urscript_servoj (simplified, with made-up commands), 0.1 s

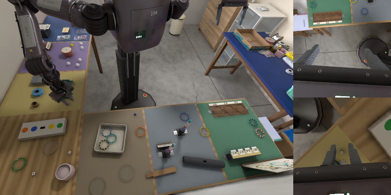R joints 75 132 -113 124 -55 -9 -137, 125 -493 75, 2 1 -100, 55 -84 0, 29. L joints 61 137 -27 128 -77 47 -100, 284 420 457, 41 -14 -90, -48 -88 -8, 110. Torso joints 778. Base. Camera 705 -348 794, -46 33 -82, 48 87 8
right: servoj([1.3092, 2.3082, -1.9710, 2.1670, -0.9565, -0.1536, -2.3832])
right: rq_move(187)
left: servoj([1.0698, 2.3888, -0.4648, 2.2360, -1.3473, 0.8287, -1.7442])
left: rq_move(0)
set_torso([0.778])
set_base([0.000, 0.000, 0.0000])

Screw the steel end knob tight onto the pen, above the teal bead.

right: servoj([1.2626, 2.3435, -2.0388, 2.0995, -0.8614, -0.1274, -2.4972])
left: servoj([1.0692, 2.3879, -0.4646, 2.2363, -1.3469, 0.8277, -1.7430])
